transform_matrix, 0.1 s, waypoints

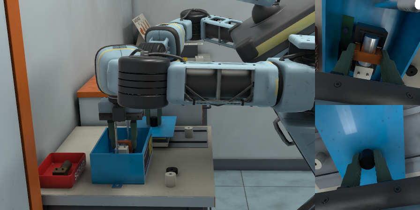R 443 -197 856, 0 1 -100, 100 -1 0, 23. L 500 27 865, 0 -3 -100, -100 0 0, 43. Base. Camera 291 1144 1290, 10 -96 -27, -100 -9 -4
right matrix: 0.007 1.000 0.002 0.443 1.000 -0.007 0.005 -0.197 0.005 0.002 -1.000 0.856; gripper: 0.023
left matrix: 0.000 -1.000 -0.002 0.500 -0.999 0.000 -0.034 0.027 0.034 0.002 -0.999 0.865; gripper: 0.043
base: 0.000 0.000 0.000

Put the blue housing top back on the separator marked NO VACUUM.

right matrix: -0.002 1.000 0.003 0.443 1.000 0.002 0.005 -0.196 0.005 0.003 -1.000 0.856; gripper: 0.000
left matrix: 0.000 -1.000 -0.002 0.500 -1.000 0.000 -0.006 0.028 0.006 0.002 -1.000 0.865; gripper: 0.033
base: -0.001 0.000 0.000
